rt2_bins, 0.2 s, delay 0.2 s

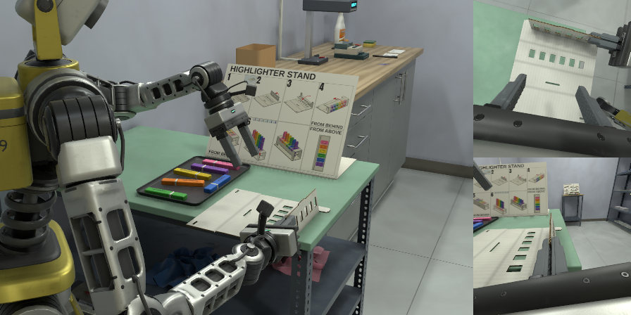R 493 -76 895, 79 62 0, 61 -77 18, 2. L 472 102 990, 31 -39 -87, -79 -62 0, 80. Base. Camera -81 -1064 1434, 39 86 -33, 91 -41 1

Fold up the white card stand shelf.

0 136 124 126 161 155 130 204 128 128 128 128 128 128 70 128 128 128
